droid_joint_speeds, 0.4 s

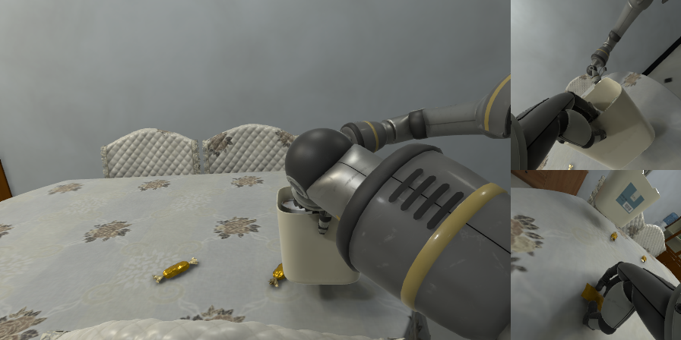R joints 73 75 -46 99 106 -57 -55, 638 -345 -4, 1 0 -100, 45 89 1, 10, tips 14 23 90, 15 55 90, 5 37 57, -8 34 51, -18 34 46. L joints 114 39 -67 96 116 -64 -44, 680 22 174, -2 -28 -96, 6 96 -28, 6, tips 12 -31 104, 20 -50 105, 4 -49 106, -9 -36 47, -18 -35 43. Torso joints 98. Camera 745 470 413, 7 -95 -31, -100 -6 -6

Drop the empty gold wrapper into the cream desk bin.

[0.08, 0.05, 0.05, 0.11, -0.02, -0.07, 0.18, 1.00, 0.000, 0.006, 0.000, 0.001, -0.007, -0.001, 0.000, 0.000, 0.000, 0.000, 0.000, 0.000, 0.000, 0.000, 0.000, 0.00, 0.00, 0.00, 0.00, 0.00, 0.00, 0.00, 1.00, 0.000, 0.000, 0.000, 0.000, 0.000, 0.000, 0.000, 0.000, 0.000, 0.000, 0.000, 0.000, 0.000, 0.000, 0.000, 0.001]
